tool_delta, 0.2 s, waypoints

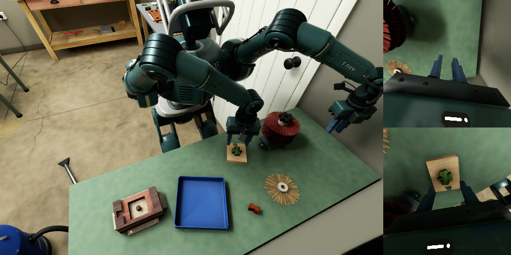R 181 579 427, 0 100 0, -100 0 6, 60. L 526 510 435, 0 100 0, 100 0 -1, 24. Base. Camera 638, 0 75 66, 100 0 0

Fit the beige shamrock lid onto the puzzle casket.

R512498513500500505500 L500500500 B500500500
